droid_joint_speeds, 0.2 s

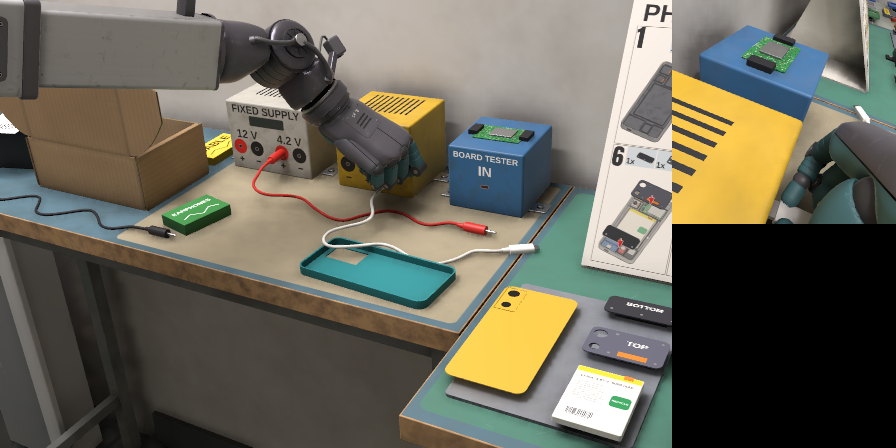R joints 24 74 184 -32 -48 93, 719 -354 27, 38 7 -92, -4 -100 -9, 0, tips 16 36 105, 19 59 104, 7 32 70, -8 29 64, -17 31 57. Torso joints 715. Base. Camera -193 -838 505, 75 47 -46, 50 -86 -8

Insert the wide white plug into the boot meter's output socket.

[0.01, 0.01, -0.016, 0.01, 0.00, -0.01, 1.00, -0.004, -0.014, 0.011, -0.002, 0.009, 0.015, 0.000, 0.000, 0.000, 0.000, 0.000, 0.000, 0.000, 0.000, 0.000, 0.000, 0.000, 0.000, 0.00]
